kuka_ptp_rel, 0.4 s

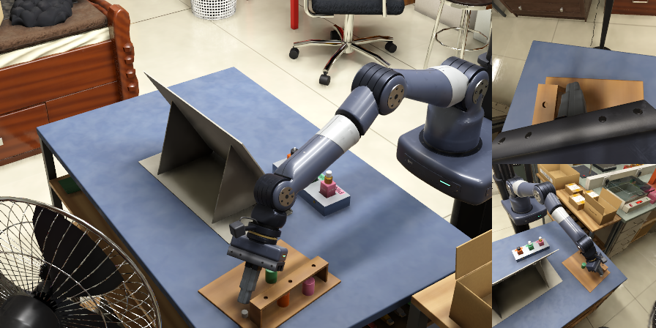R joints -5 76 30 18 40 -28, 844 118 49, 56 25 -79, 40 -92 -1, 0. Torso joints 432. Base. Camera 1508 997 1150, -50 -65 -57, -79 61 -1

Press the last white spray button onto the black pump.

PTP_REL {A1 -0.49, A2 4.83, A3 -8.48, A4 -1.62, A5 3.36, A6 2.31}
